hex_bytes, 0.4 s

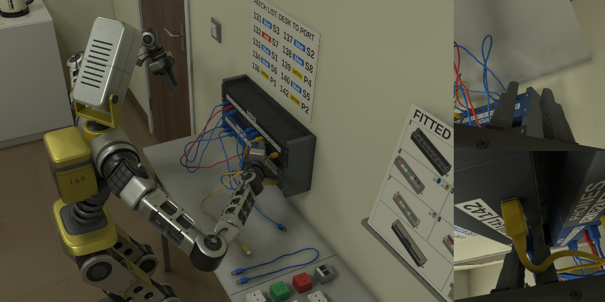R 113 970 1410, 21 1 98, -1 100 -1, 12. L -214 940 1797, 40 91 -14, 33 0 94, 28. Base. Camera 1245, 0 57 82, 100 0 0

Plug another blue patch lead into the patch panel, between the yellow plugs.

8447FF8398097F7805FF1800800800800800800BF9800800800
